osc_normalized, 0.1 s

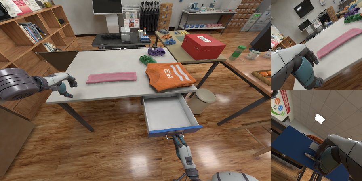R 367 -295 654, 87 0 -49, 49 -1 87, 0, tips 19 45 152, 30 66 153, 5 65 153. L 622 339 942, 17 0 -99, -99 0 -17, 53, tips 22 -21 153, 30 -94 155, 6 -94 154. Base. Head -6 49. Camera 225 -8 1350, 66 -6 -75, -10 -100 0

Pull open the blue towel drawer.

[0.000, 0.000, 0.000, 0.000, 0.000, 0.000, 0.70, 0.007, -0.039, 0.004, 0.000, 0.033, 0.006, 0.000, 0.042, 0.000, 0.000, 0.000, 0.000, 0.000, 0.000, 0.000, 0.12, 0.000, 0.000, 0.000, 0.000, 0.000, 0.000, 0.000, 0.000, 0.000, 0.000, 0.000, 0.000, 0.000, 0.000]
